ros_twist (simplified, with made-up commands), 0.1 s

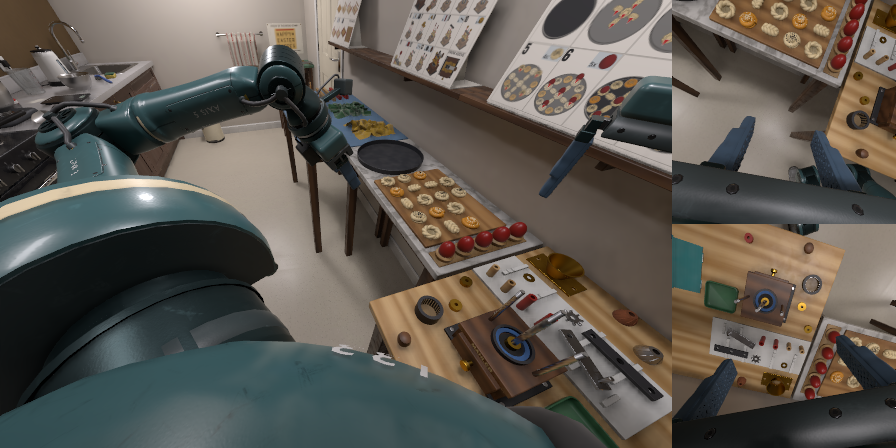R 455 -36 364, 0 0 -100, 0 100 0, 110. L 396 326 280, 48 -15 -86, -30 -95 0, 63. Base. Head 44 44. Camera 89 57 532, 52 49 -70, 69 -72 0

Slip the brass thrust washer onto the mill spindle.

right_twist: {linear: {x: 0.000, y: 0.000, z: 0.000}, angular: {x: 0.00, y: 0.00, z: 0.00}}
right_gripper: {position: 0.110}
left_twist: {linear: {x: -0.001, y: -0.001, z: 0.003}, angular: {x: 0.00, y: 0.00, z: 0.00}}
left_gripper: {position: 0.063}
cmd_vel: {linear: {x: 0.009, y: 0.081}, angular: {z: 0.12}}
head: {pan: 0.00, tilt: 0.00}
